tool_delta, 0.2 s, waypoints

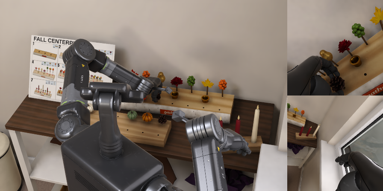R 162 987 908, 0 100 0, 72 0 69, 96, tips 15 -12 123, 21 106 124, 4 106 125, -13 107 122, -28 104 102. L -20 1353 1644, 6 97 24, -25 24 -94, 31, tips 15 -22 124, 24 -68 125, 6 -68 125, -10 -43 56, -22 -42 51. Base. Camera 1446, -4 63 77, 100 6 0

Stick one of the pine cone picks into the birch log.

R500500500t500500500i500500500r500500500 L500502506500500500484t501492498i499505499m500503499r500500500l500500500 B500500500
